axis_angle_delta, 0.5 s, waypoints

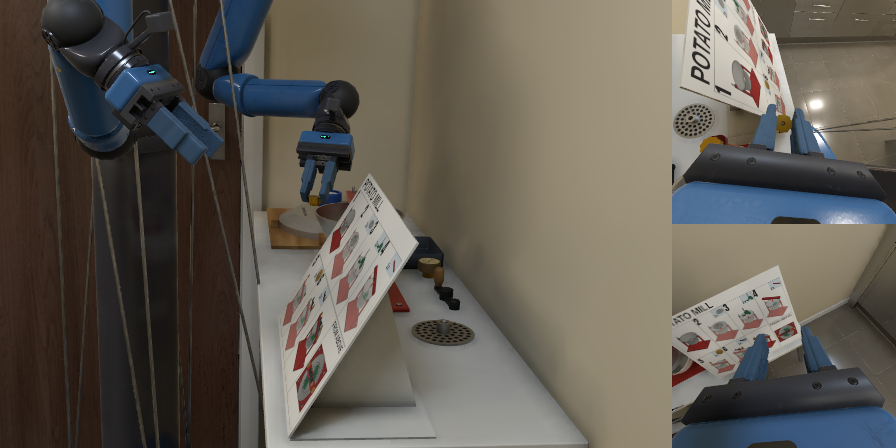R 414 -318 361, 69 33 -64, 42 -91 -1, 47. L 289 63 222, 32 -69 -64, -91 -42 0, 23. Base. Camera 1167 -1019 537, -59 77 -26, 79 62 4

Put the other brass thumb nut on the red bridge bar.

right position: -0.3 0.4 0.2; rotation: -0.83 -0.55 -0.13 0.3
left position: -0.3 0.3 0.1; rotation: -0.40 -0.26 0.88 0.6; gripper: 0.0
base: -5.7 3.9 14.1
